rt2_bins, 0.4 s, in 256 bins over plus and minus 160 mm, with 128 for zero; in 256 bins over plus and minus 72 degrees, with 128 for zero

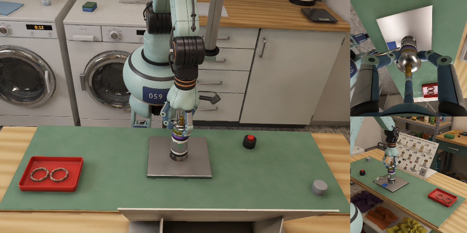R 435 65 147, 0 0 -100, 75 -66 0, 45, tips 0 -30 146, 26 16 146, -26 16 146. Base. Camera 1175 -7 764, -79 5 -62, 3 100 5

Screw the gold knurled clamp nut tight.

0 128 128 128 127 128 43 201 128 128 128 128 128 128 128 128 128 128 128 128
